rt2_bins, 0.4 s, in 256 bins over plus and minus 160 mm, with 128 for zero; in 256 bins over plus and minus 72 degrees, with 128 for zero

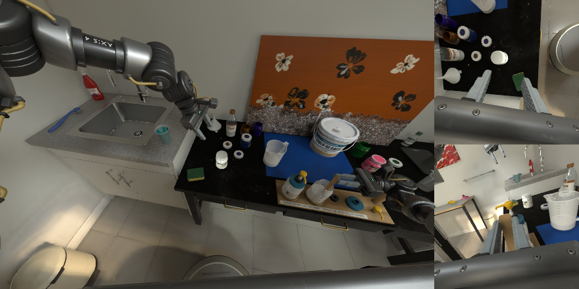R 424 -538 205, 24 97 -5, 97 -25 -6, 21. L 574 17 370, 15 -34 -93, -85 43 -29, 55. Base. Head -3 46. Camera 130 -5 748, 69 -4 -72, -5 -100 0

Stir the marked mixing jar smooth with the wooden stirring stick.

0 134 124 129 123 121 129 222 128 128 128 128 128 128 127 128 128 128 128 128
